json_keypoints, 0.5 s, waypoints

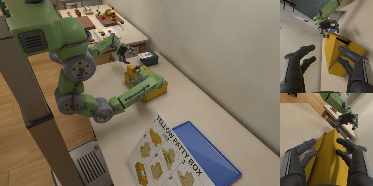R 454 -13 944, 9 91 -40, 77 20 61, 54, tips 18 -35 146, 18 35 147, -18 35 147, -18 -35 147. L 522 156 970, -4 -99 -13, -47 14 -87, 60, tips 18 38 146, 18 -38 146, -18 -38 146, -18 38 146. Base. Camera -75 -823 1618, 44 63 -65, 82 -57 0
{"right": {"points": [443.3, -122.5, 992.9, 425.7, -20.5, 921.8, 482.3, -6.0, 967.1], "thumb": [18.2, -35.2, 146.4], "index": [18.4, 34.8, 146.6], "middle": [-18.4, 34.8, 146.7], "ring": [-18.4, -35.2, 146.8]}, "left": {"points": [527.3, 275.2, 985.7, 503.8, 161.8, 934.8, 541.1, 150.9, 1004.8], "thumb": [18.2, 38.0, 146.2], "index": [18.4, -38.1, 146.4], "middle": [-18.4, -37.9, 146.3], "ring": [-18.4, 37.9, 146.4]}, "base": [0.0, 0.0, 0.000]}

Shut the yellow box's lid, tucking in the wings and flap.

{"right": {"points": [438.3, -122.1, 960.7, 412.4, -19.5, 893.1, 474.2, -5.4, 931.1], "thumb": [18.2, -35.3, 146.4], "index": [18.4, 34.9, 146.6], "middle": [-18.4, 28.7, 145.9], "ring": [-18.4, -34.5, 146.1]}, "left": {"points": [525.7, 290.6, 976.1, 542.5, 178.7, 928.1, 565.4, 174.3, 976.0], "thumb": [18.2, 25.3, 146.2], "index": [18.4, -22.7, 145.6], "middle": [-18.4, -22.5, 145.5], "ring": [-18.4, 22.5, 145.5]}, "base": [0.0, 0.1, 0.000]}
